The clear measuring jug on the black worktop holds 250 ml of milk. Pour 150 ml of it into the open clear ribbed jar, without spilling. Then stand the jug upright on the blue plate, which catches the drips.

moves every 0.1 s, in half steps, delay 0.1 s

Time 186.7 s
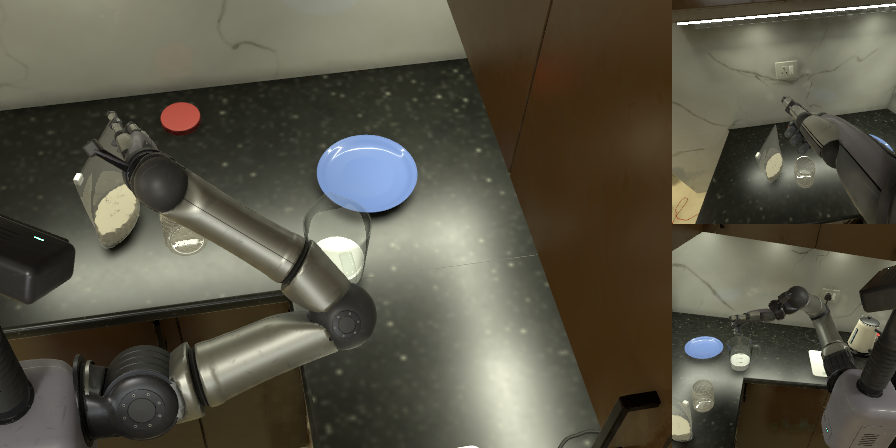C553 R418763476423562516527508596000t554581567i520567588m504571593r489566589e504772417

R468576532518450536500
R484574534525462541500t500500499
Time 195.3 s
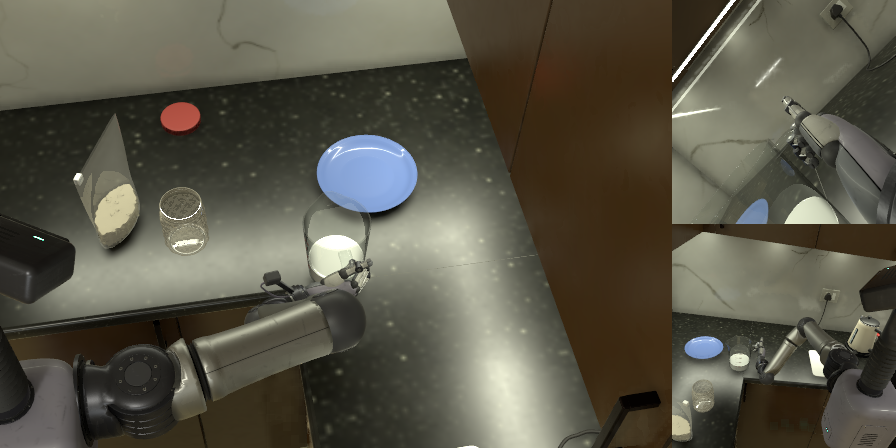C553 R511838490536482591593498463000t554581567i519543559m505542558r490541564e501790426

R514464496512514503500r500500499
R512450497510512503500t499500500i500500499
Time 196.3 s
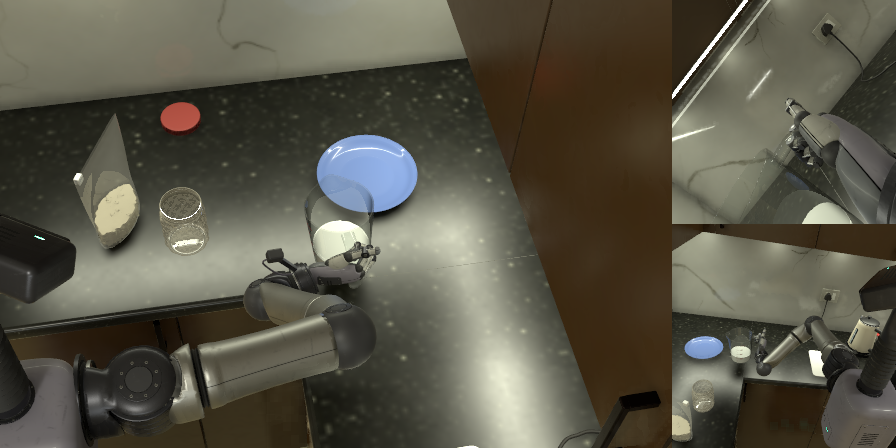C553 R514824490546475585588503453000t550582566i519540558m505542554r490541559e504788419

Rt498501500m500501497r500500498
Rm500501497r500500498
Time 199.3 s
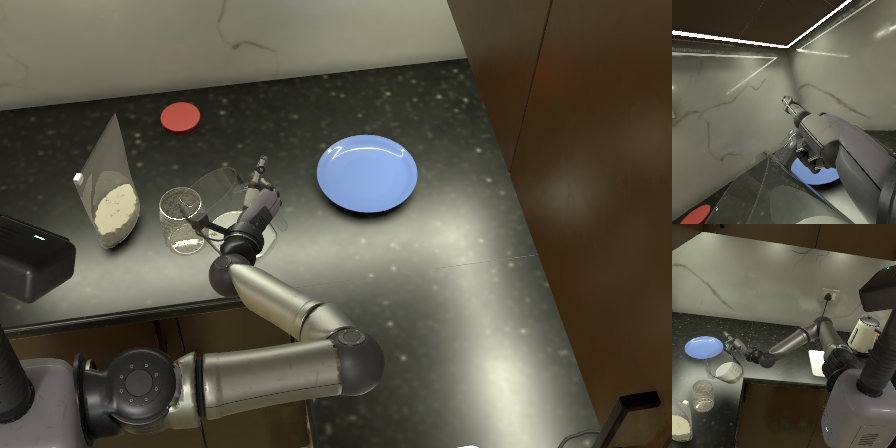C553 R465815511465528589585469543000t555580567i519536551m505538548r489539549e507789409

R484494504492500487500r500501498
hold
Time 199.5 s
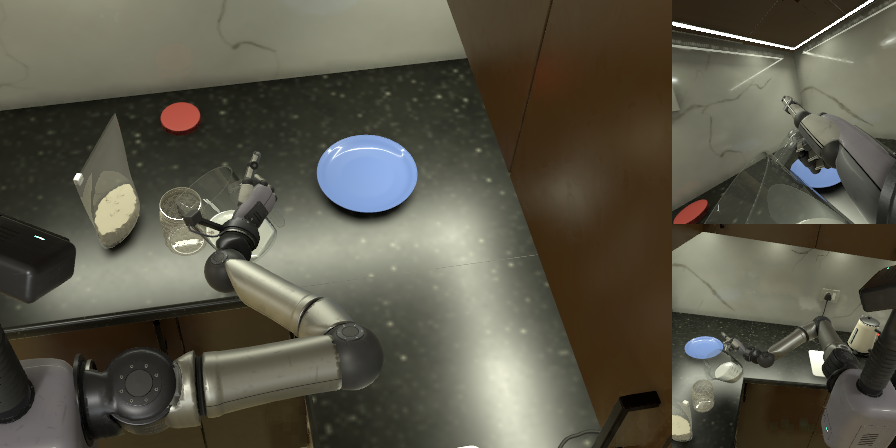C553 R463814512466532588583465544000t555580567i519536551m505538548r489539549e507788411

R494496501496500497500
Ri500501497r500501498
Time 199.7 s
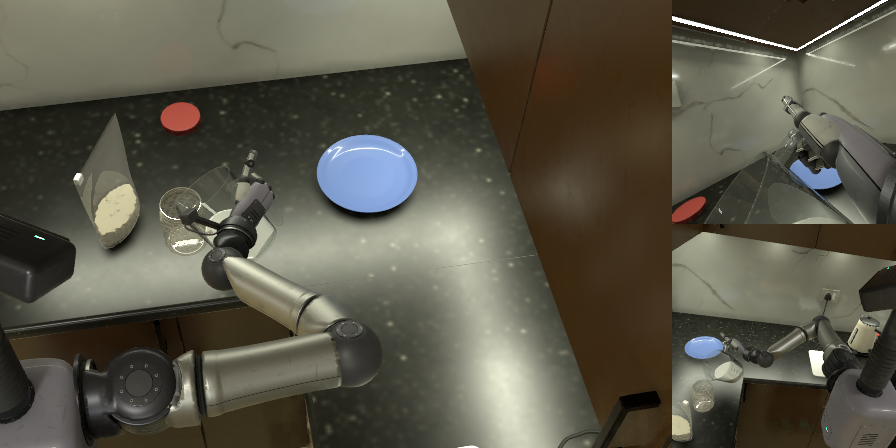C553 R462814512467535588582464545000t555580567i519536551m505538548r490539548e507788412

R498496498
hold
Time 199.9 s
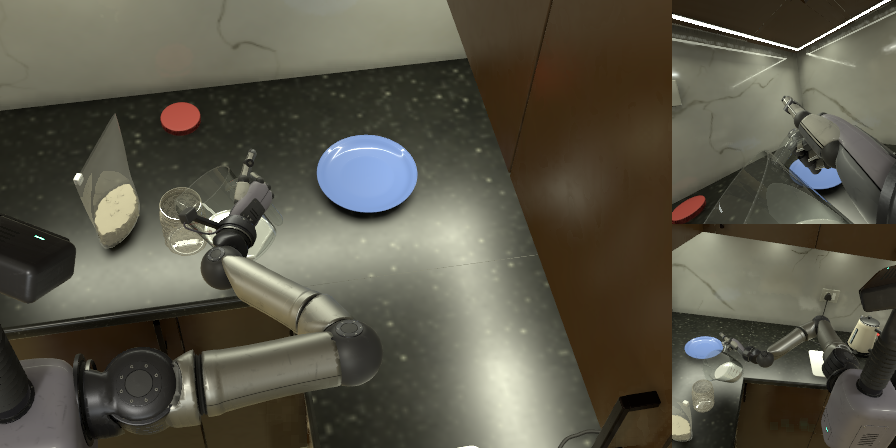C553 R462814512467535588582464545000t555580567i519536551m505538548r490539548e506788412

Rr500501498
R496494498500502496500
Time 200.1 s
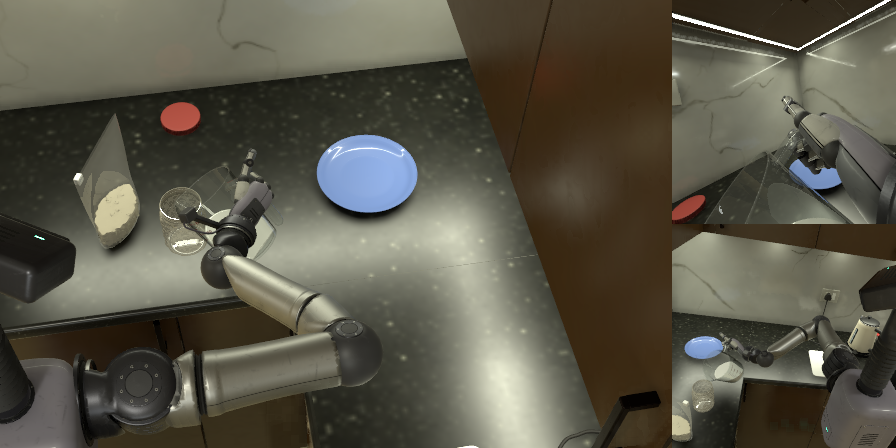C553 R462814512467536588581464545000t555580567i519536551m505538548r490538548e506788412

R494490499501504488500i501501497
R490488501502506482500r500501498
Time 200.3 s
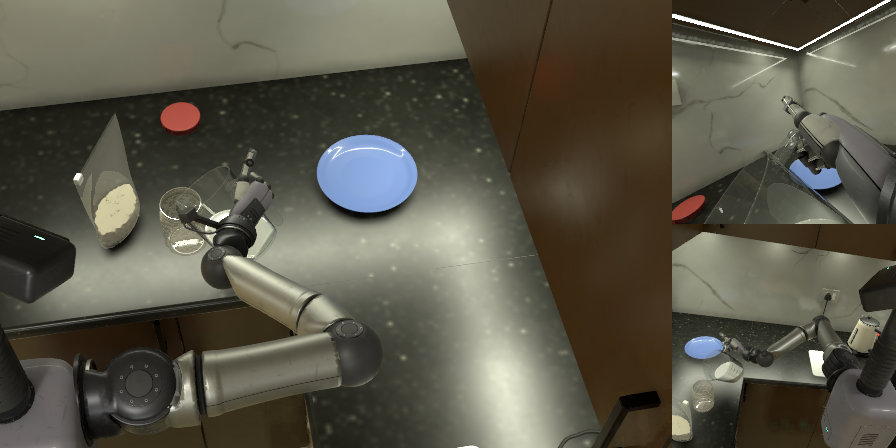C553 R462814512467536588581464545000t555580567i518536551m505538548r490538548e506788412

R488486501501506478500
R486488504501506476500
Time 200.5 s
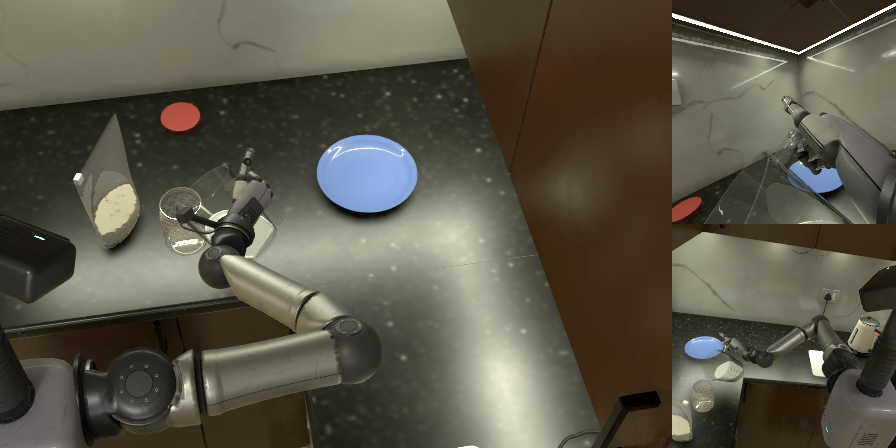C553 R462813512470537588580460544000t555580567i519536550m505538548r490538548e506787413

R486488504501506474500r500501498
R486488504499506474500
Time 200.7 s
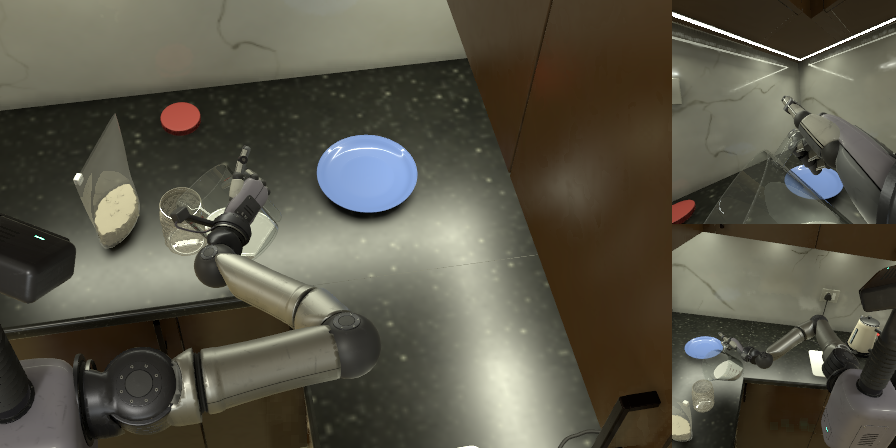C553 R461813513474538589578454542000t555580567i519536550m505538548r490538547e506787415

R485488506499506476500
R483486506497506476500m500502497r500501498
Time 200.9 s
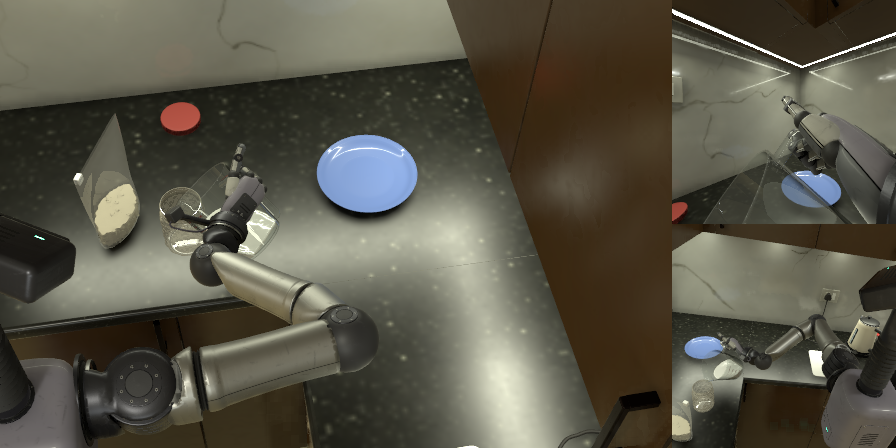C553 R460812513478539589575448541000t555580567i519536550m505538548r490538547e505786417

R481484506493504477500
R481482506491502479500
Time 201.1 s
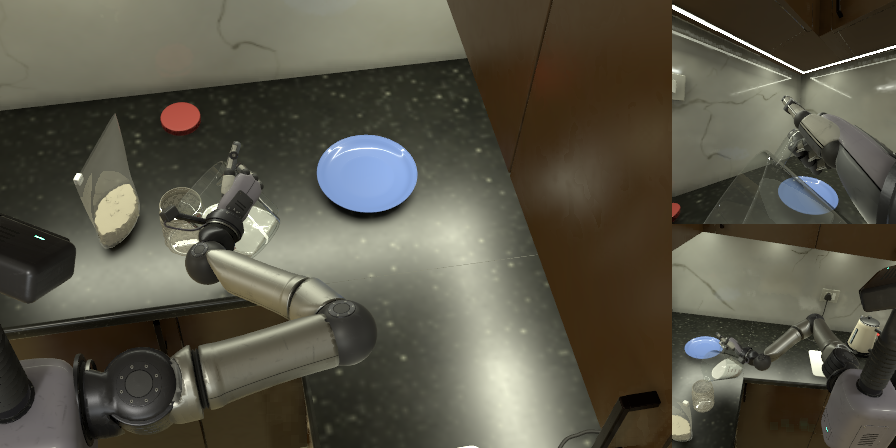C553 R459811514482541590573444540000t555580567i519536550m505538548r490538547e504786419

R482484504492500483500
R486486504492500487500r500501498
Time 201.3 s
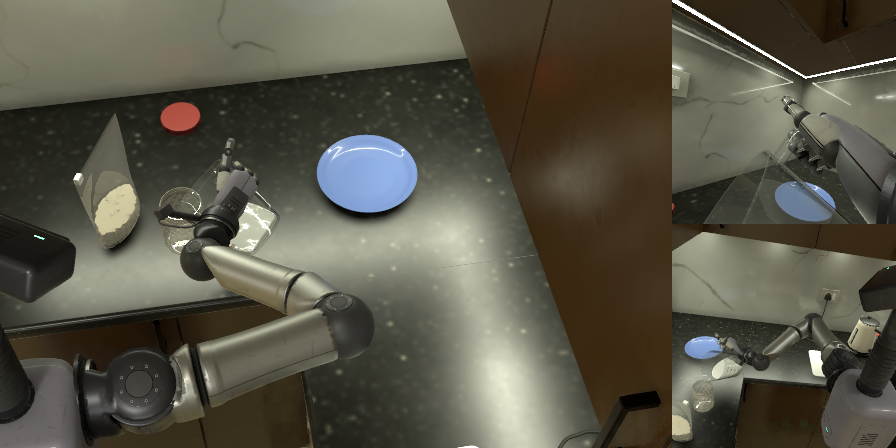C553 R458810515486544589569440540000t555580567i519536550m505538547r490538547e504785421

R486486504495500489500m500502497
R488488503495500489500
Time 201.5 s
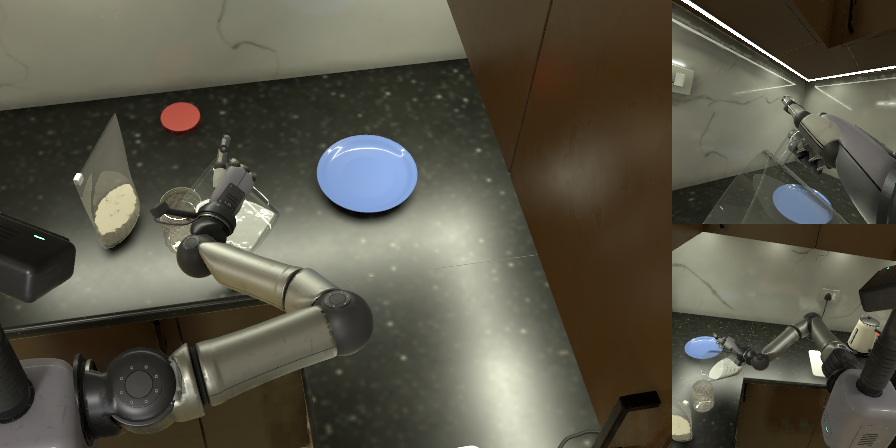C553 R457810515488546588567438541000t555580567i519536550m505538547r490538547e503784422

R488488501495500489500
R488490501493500489500r499501498
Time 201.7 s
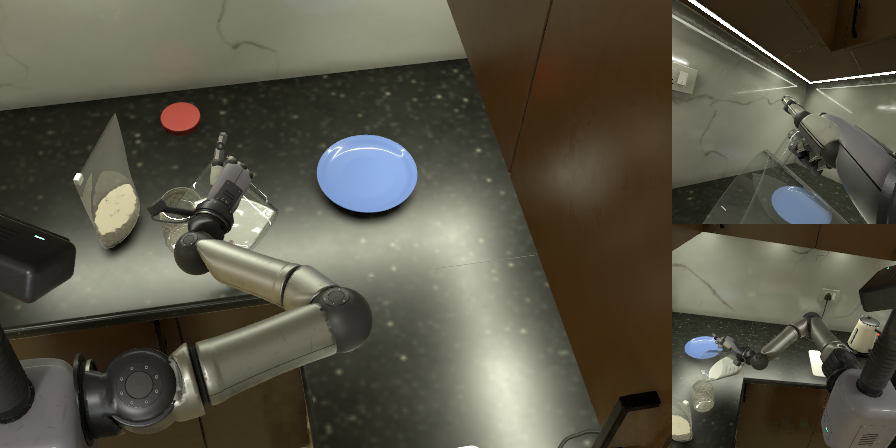C553 R457809515489547588566437542000t555580567i519536550m504538547r490538546e503784423

R488488501493500491500m500502497
R488490501495500491500e497500508
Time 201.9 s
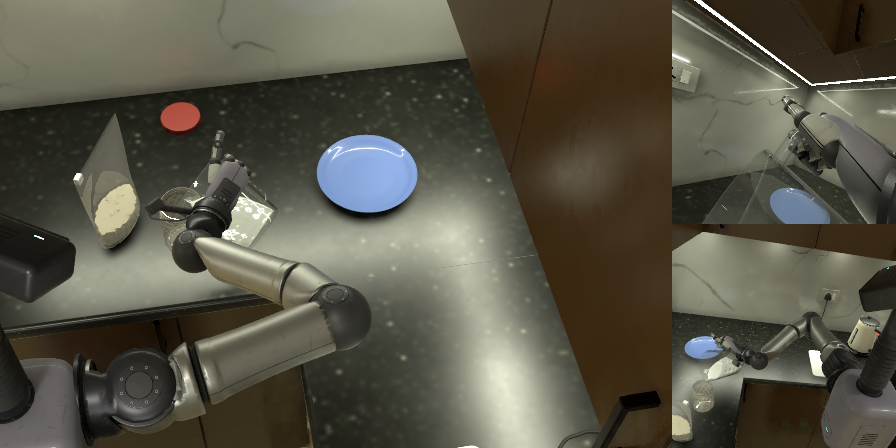C553 R456808516490549587563436543000t555580566i519536550m504538547r490537546e503783424

R488490501495500491500r500501498e497502506
R488490501495500491500
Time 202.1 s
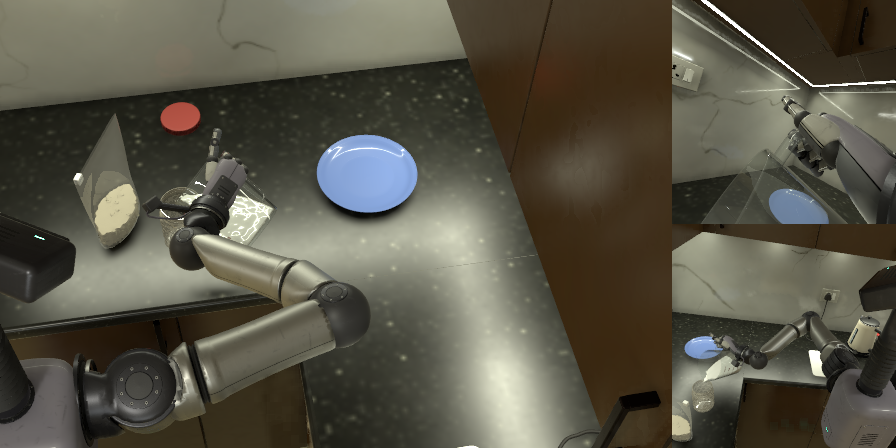C553 R455808516491550586562435544000t555580566i519536550m504538547r489537546e502783424

R490490501495500491500r500501498
R490490501495500491500r500501498
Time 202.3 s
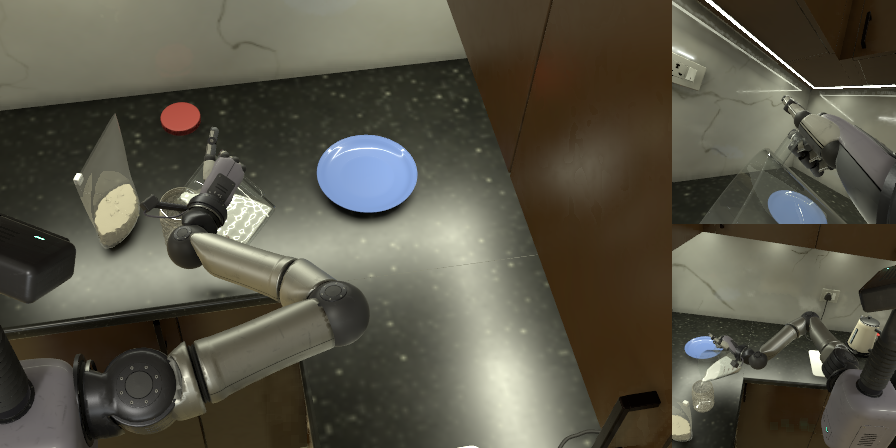C553 R454807516493551586560434545000t555580566i519536550m504537547r489537545e502783425

R490492501495500491500
R490492501r500501498
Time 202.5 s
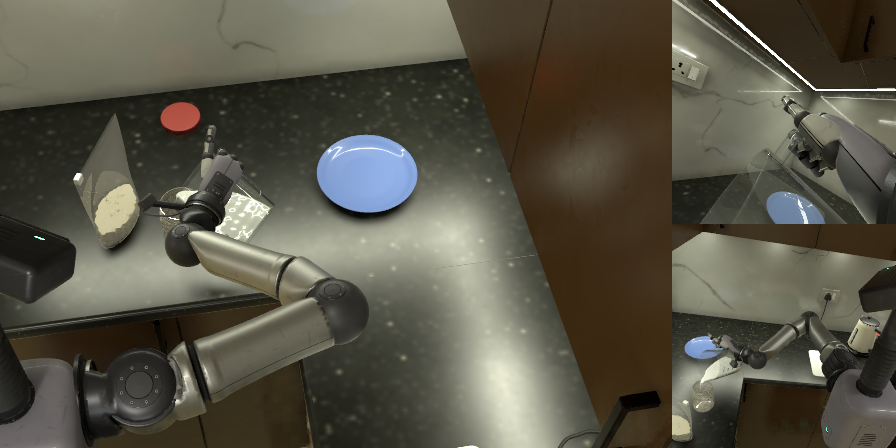C553 R454807517494552585559433545000t555580566i519536550m504537547r489537545e502783426

R490492501495500493500r500501498
R490492501
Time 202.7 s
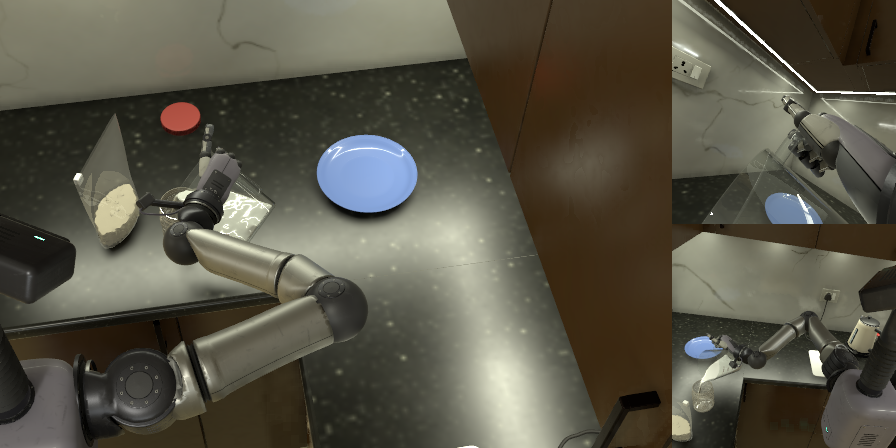C553 R453806517495553585557432546000t555580566i519536550m504537547r489537545e501783426

R492492501495500493500r500501498
R492494501
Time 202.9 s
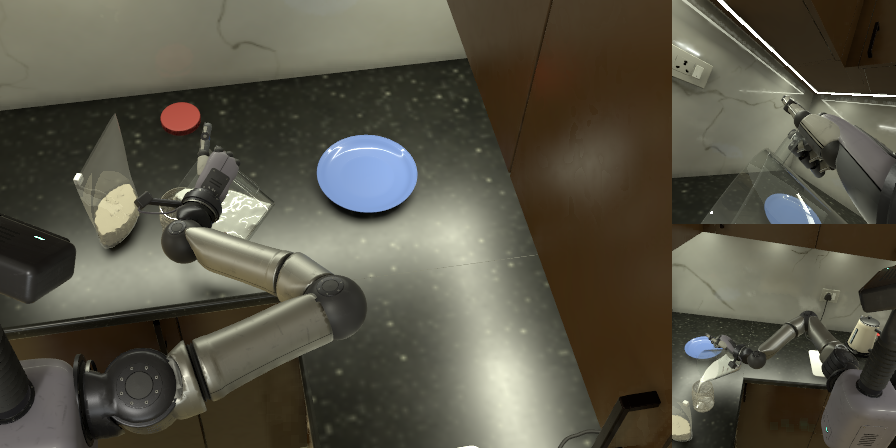C553 R453806517496554584556432547000t555580566i519536550m504537546r489537544e501782427

R492494501497500494500r500501498
R492494499497500494500
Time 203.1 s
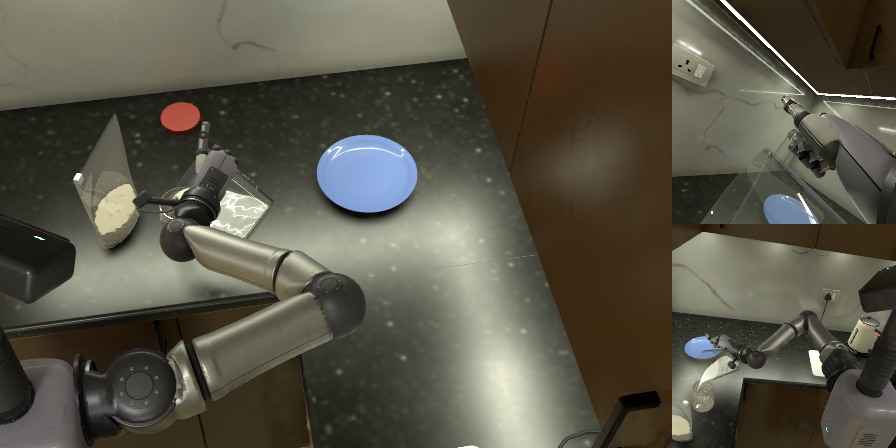C553 R452806517497555584555431547000t555580566i519536550m504537546r489536544e501782427

Rr500501498
hold
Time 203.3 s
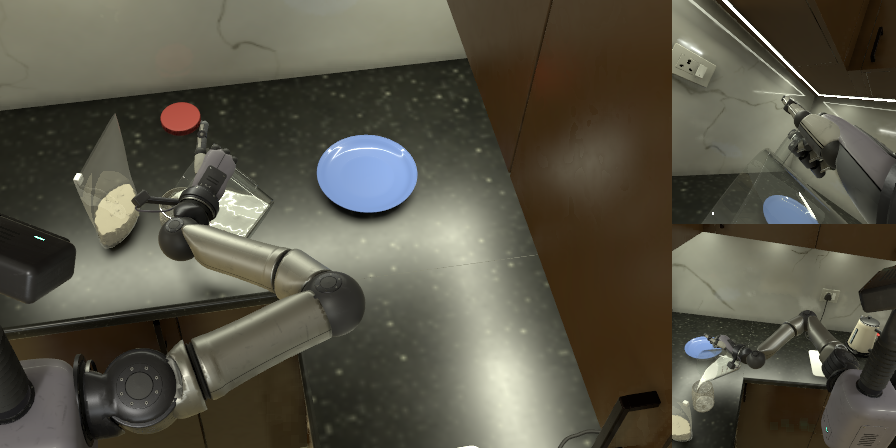C553 R452806518498555583554431547000t555580566i519536550m504537546r490536544e500782428

hold
R498496498r500501498
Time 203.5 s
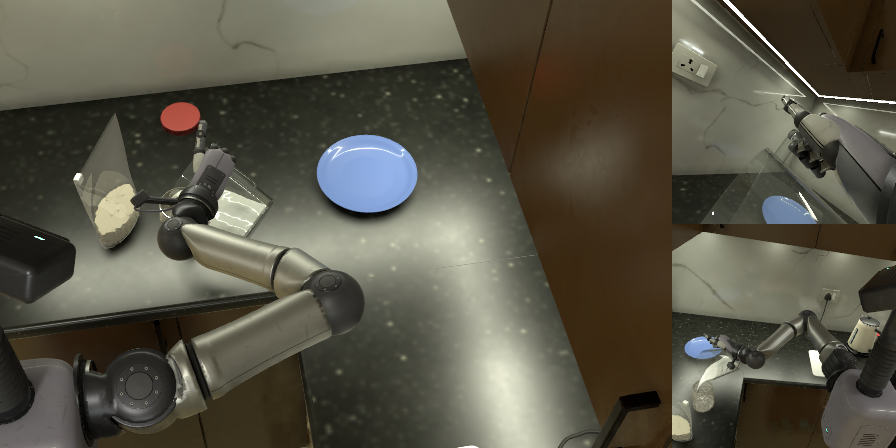C553 R451806518498555583554430548000t555580566i519536550m504537546r490536543e500782428

hold
hold
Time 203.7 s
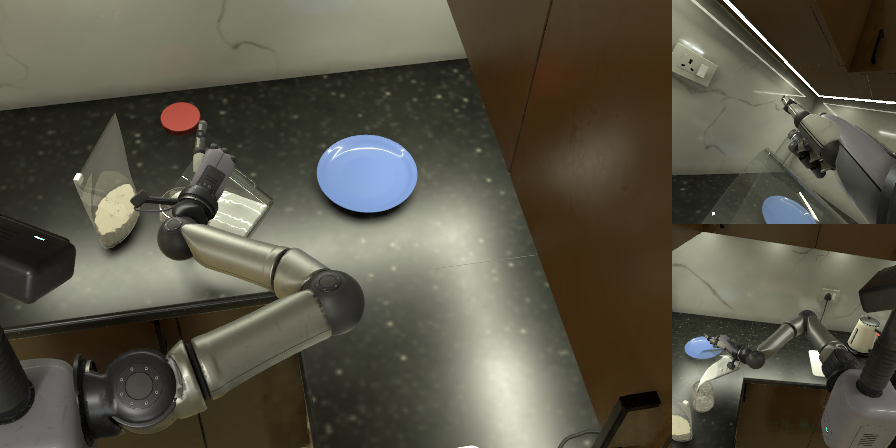C553 R451806518498555583554430548000t555580566i519536550m504537546r490536543e500782428

hold
hold
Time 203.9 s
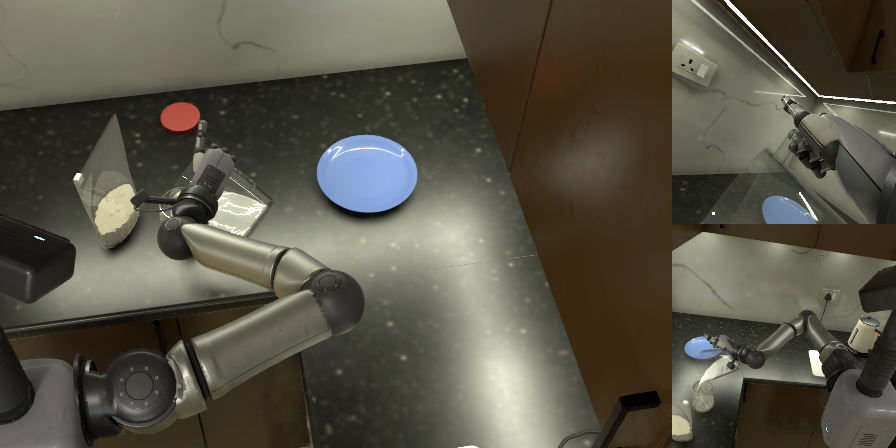C553 R451805518498555583554430548000t555580566i519536550m504537546r490536543e500781428

R498496496
hold
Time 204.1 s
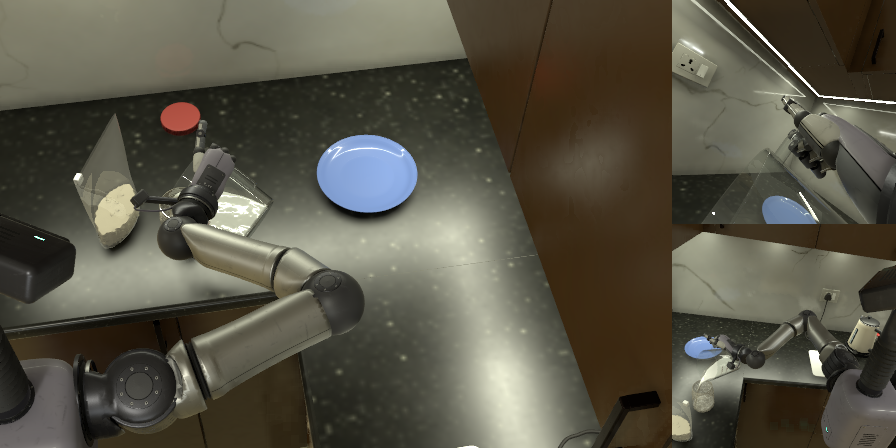C553 R451805518498555583554430548000t555580566i519536550m504537546r490536543e500781428

hold
R498498496
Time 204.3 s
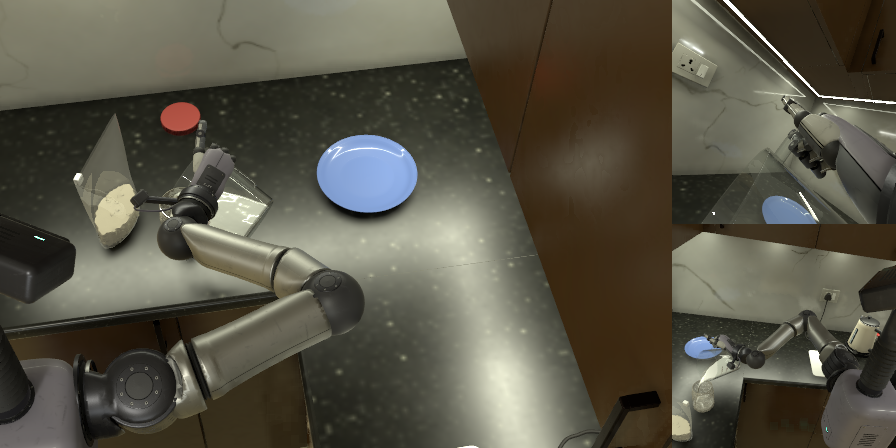C553 R451805518498555583554430548000t555580566i519536550m504537546r490536543e500781428

hold
hold
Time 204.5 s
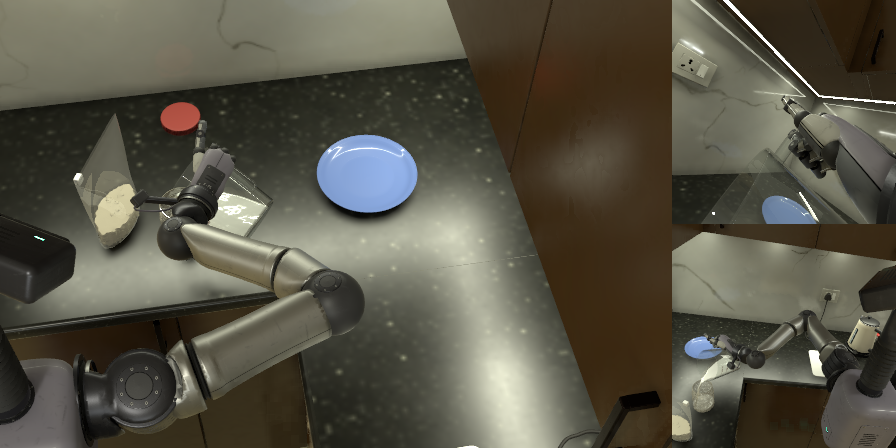C553 R451805518498555583554430548000t555580566i519536550m504537546r490536543e500781428

hold
hold
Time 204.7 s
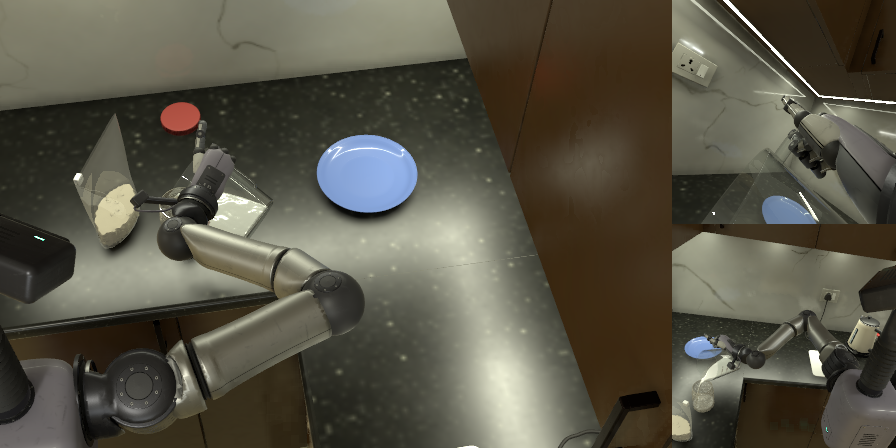C553 R451805517498555583554430548000t555580566i519536550m504537546r490536543e500782428

hold
hold
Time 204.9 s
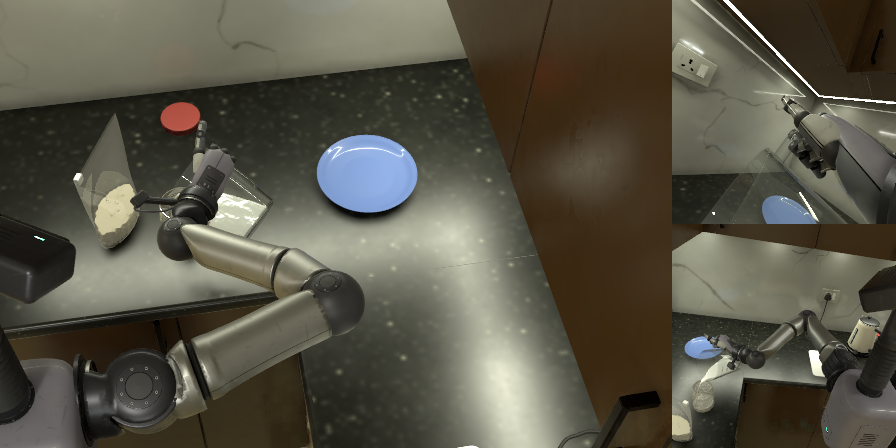C553 R451806517498555583554430548000t555580566i519536550m504537546r490536543e500782428

hold
hold
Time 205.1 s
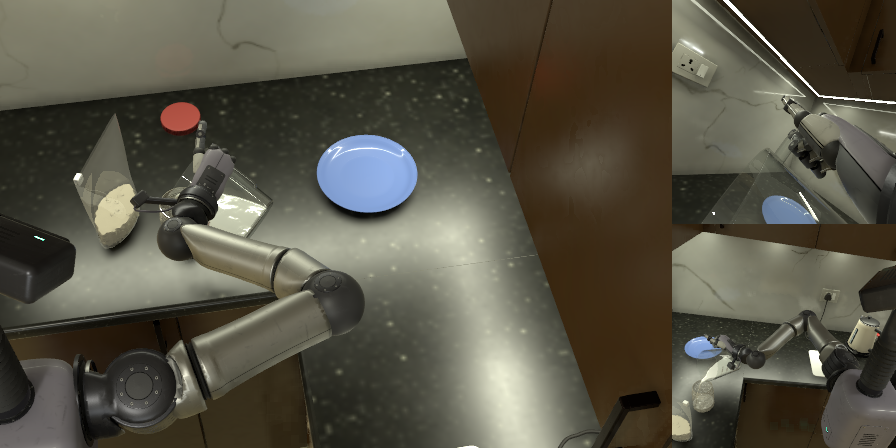C553 R451806517498555583554430548000t555580566i519536550m504537546r490536543e500782428

hold
hold
